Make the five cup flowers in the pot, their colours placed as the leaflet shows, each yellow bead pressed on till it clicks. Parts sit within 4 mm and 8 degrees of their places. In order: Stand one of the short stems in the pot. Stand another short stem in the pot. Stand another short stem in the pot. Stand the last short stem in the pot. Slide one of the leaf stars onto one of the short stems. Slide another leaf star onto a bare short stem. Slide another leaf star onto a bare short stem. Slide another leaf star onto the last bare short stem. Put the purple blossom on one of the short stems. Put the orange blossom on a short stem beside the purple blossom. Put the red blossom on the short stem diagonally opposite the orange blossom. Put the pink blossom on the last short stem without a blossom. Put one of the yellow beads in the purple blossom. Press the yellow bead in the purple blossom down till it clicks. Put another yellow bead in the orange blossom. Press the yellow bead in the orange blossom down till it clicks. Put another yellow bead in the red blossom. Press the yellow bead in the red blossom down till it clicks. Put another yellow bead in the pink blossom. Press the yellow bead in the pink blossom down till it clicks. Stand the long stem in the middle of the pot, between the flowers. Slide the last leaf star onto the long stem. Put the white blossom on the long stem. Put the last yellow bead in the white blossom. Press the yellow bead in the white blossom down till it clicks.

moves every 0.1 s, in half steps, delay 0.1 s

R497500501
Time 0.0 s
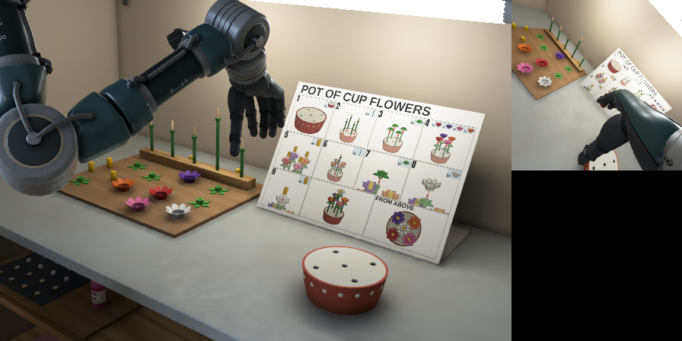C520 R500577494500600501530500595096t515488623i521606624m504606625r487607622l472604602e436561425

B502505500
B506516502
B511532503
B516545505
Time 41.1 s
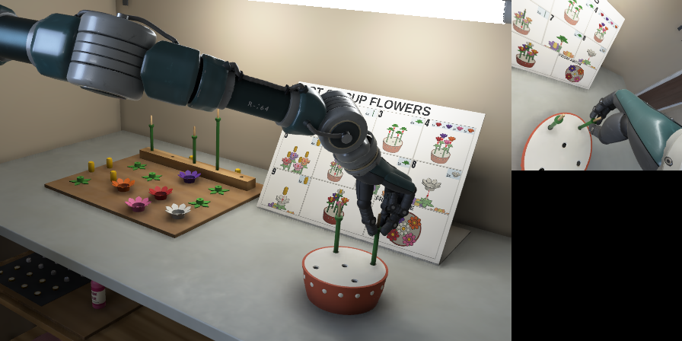C520 R555606476503600501587497550006t515537625i524560625m506555625r490543556l478542551e456535443

Rt500498500i500502500m500502500
Rt501498499i500502499m500503499
Rt501497500i500503500m500504500
Rt500492500i500507500m500509500r500498502l500500502
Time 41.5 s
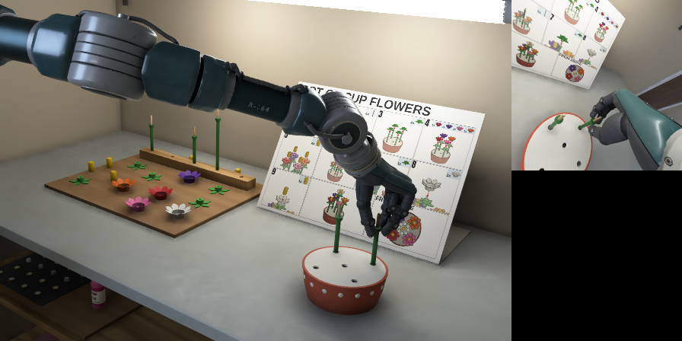C520 R555606476503600501586497550011t516535624i524563625m506558625r490543557l478542551e456535443

Rr500497504l500499503
Ri500503500m500506500r500498507l501498506
Rt500497500i500499500
R494492500l500500503
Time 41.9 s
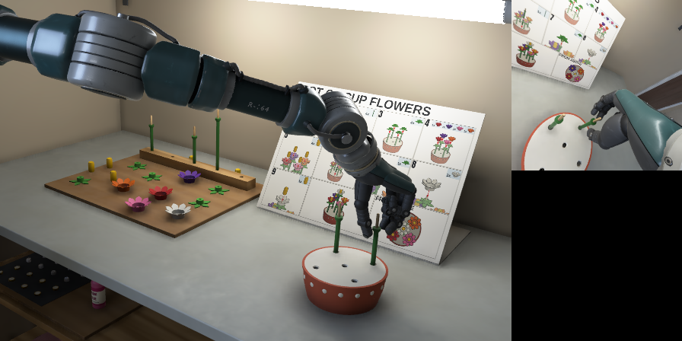C520 R555606476503600501586497550025t515528624i524568625m506566625r490540563l479540556e456535443

R494482500r500500502l500500502
R494470500r500500502l500500502
R495458502l500499502
R485450505m500501500
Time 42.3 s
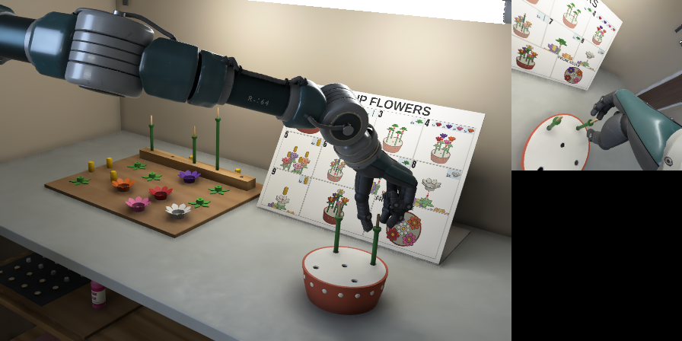C520 R555601476503600501587497550025t515527624i524567625m506566625r490540566l479540559e455533442

R470444512500498500500e485490471
R447446523
R424458538500496500500i500501500
R409474550500492500500
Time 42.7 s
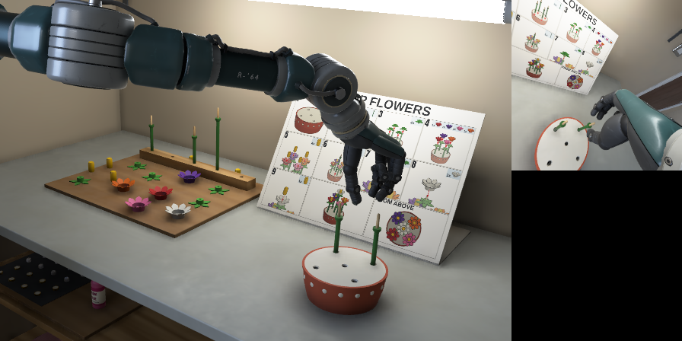C520 R546591480503600501586497551025t515527624i524567625m506567625r490540566l478539559e449528432

R404488558499490502500
R406496563499490502500
R410500569499490502500
R413502573499490502500e492490493
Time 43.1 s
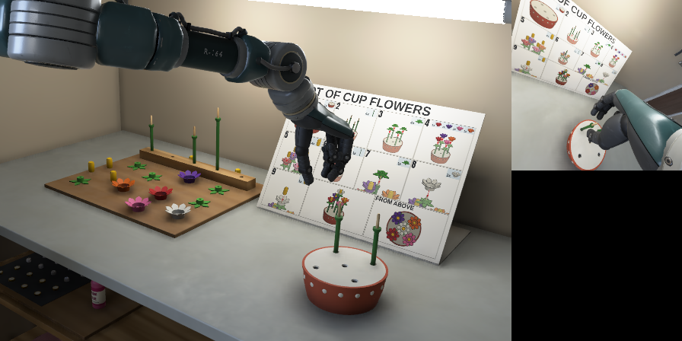C520 R526589493503600501582497557026t515527624i524568625m506567625r490540566l478539559e443522426

R415502575500488500500
R418504576500488500500
R421504580499488502500
R425504583499486502500
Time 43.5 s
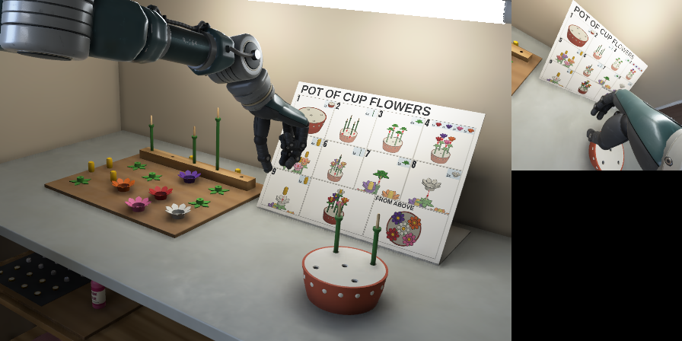C520 R510590508503600501577497564026t515527624i524568625m506567625r490540566l478539559e443520427

R428504586499486502500e524514526
R431504588499486502500
R433502590499486502500
R434504591500486500500
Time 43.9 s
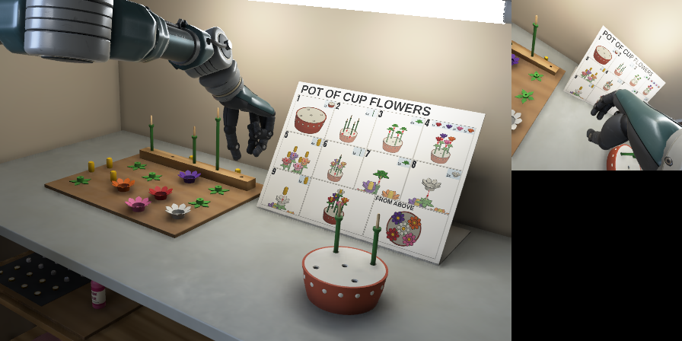C520 R496591526502600500570499571026t515527624i524568625m506567625r490540566l478539559e449523433

R436504592500486500500
R440504593500488500500
R442504594499488502500
R445504597499486502500
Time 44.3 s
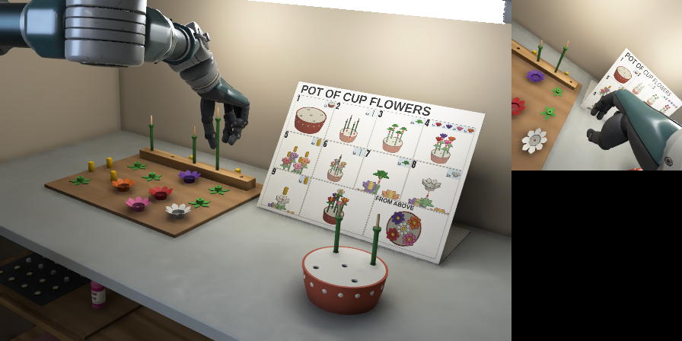C520 R485592543502600500564499577026t515527624i524568625m506567625r490540566l478539559e455525442

R449502598500486500500
R451502599500488500500
R454502600500488500500
R458502602502488501500
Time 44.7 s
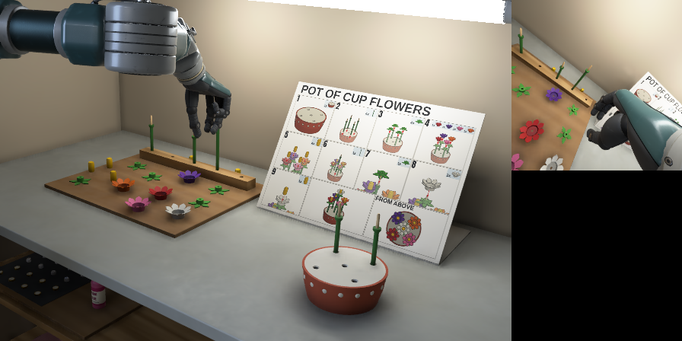C520 R473593567501600499556500583026t515527624i524568625m506567625r490540566l478539559e464532464

R464502602502488501500
R469504602500490500500
R472504605500490500500e503518601
R476506604500490500500
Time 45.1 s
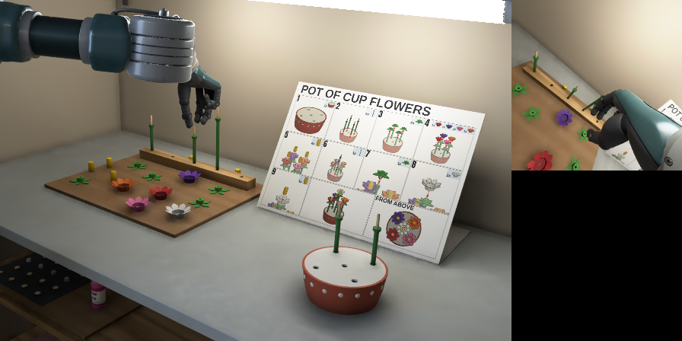C520 R467594589500600499549501587026t515527624i524568625m506567625r490540566l478539559e466538485

R481508604503492499500
R486516591502494501500
R490520573500496500500
R495522549501496498500
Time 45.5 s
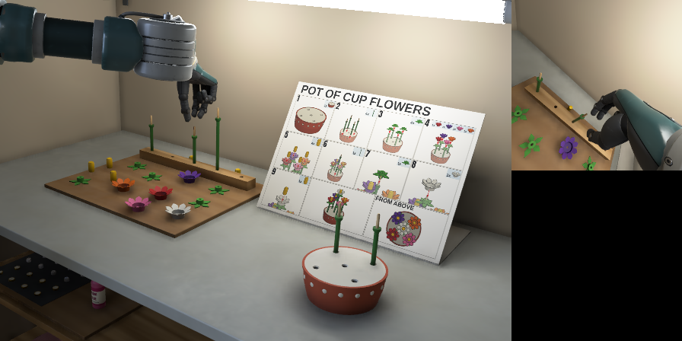C520 R464597608499600499544501590026t515527624i524568625m506567625r490540566l478539559e463542503

R497520526
R499516508
hold
hold
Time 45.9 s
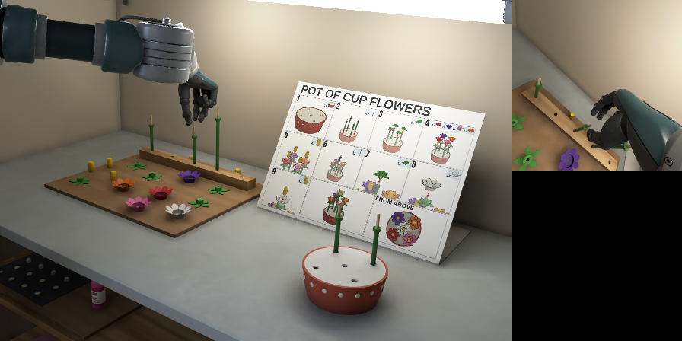C520 R464600612500600499543500590026t515527624i524568625m506567625r490540566l478539559e462543507

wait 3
R499498497
hold
hold
R497498497
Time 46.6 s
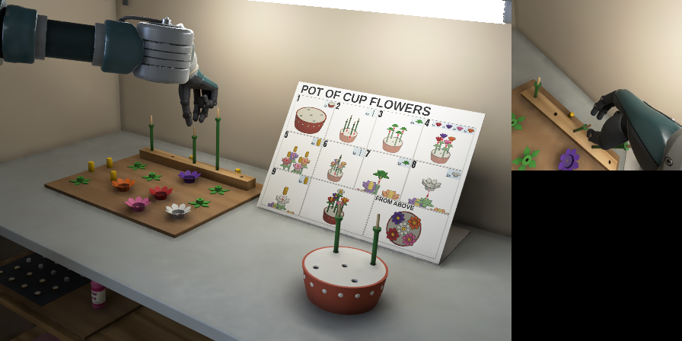C520 R464600612500600500543500590026t515527624i524568625m506567625r490540566l478539559e462543507

hold
R497500497
R499512497
R499526497
R497538497501500498500
R497542497
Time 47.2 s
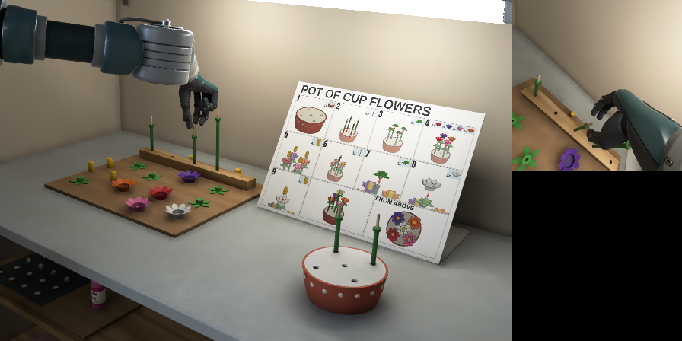C520 R465604612500600500543500590026t515527624i524568625m506567625r490540566l478539559e462545507

R497532497
R498520499e498502506
R498508499
hold
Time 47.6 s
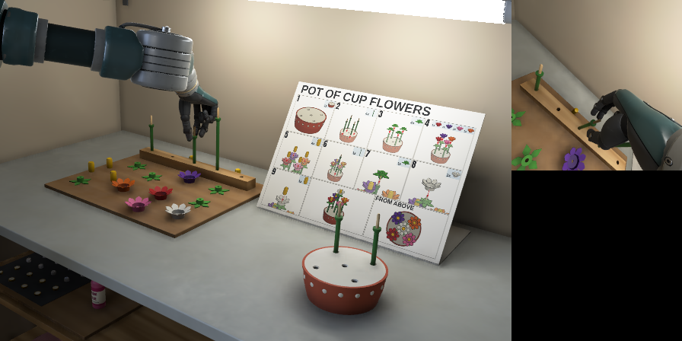C520 R465610611501600500543500590026t515527624i524568625m506567625r490540566l478539559e461546507

hold
Rt500503500i500498500m500498500
R496498499t500505500i500496500m500496500
Rt500505500
Rt500505500i500496500m500496500
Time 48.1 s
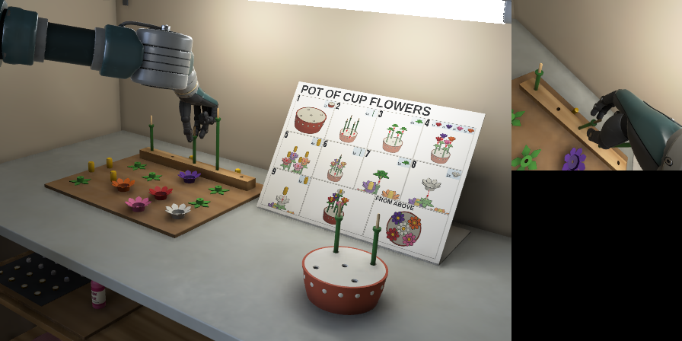C520 R465611611501600500543499590020t515530624i524565625m506565625r490540566l478539559e461546507

Rt500504500i500496500m500496500
Rt500504500i500496500m500496500
Rt500504500i500496500m500496500
Rt500505500i500496500m500496500
